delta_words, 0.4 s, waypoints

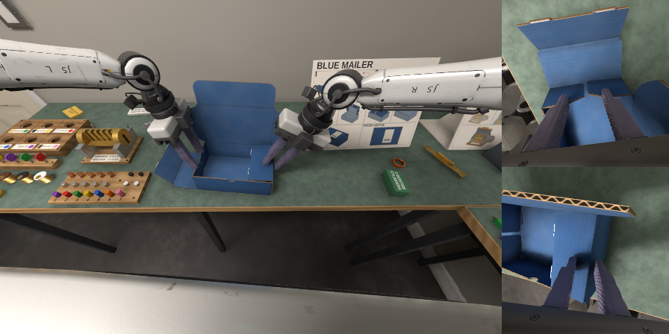R 65 396 318, -41 91 5, 90 41 -10, 30. L -173 401 347, 18 98 -1, 10 -1 100, 54. Base. Head 4 53. Camera 1332, 0 80 61, 100 0 0

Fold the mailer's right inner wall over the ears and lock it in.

R left 8 down 13 away 2 tipnear 2 tipright 15 L left 1 down 5 near 2 tipaway 0 close 1 B500500500 E500499
